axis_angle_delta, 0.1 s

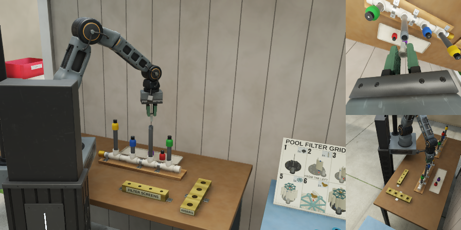R 271 -345 293, 0 -1 -100, -16 99 -1, 17. Base. Camera -1204 -367 774, 95 -5 -31, -4 -100 3

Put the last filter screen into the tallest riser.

position: 0.1 0.0 -0.7; rotation: 0.28 -0.92 -0.29 0.2; gripper: 1.5
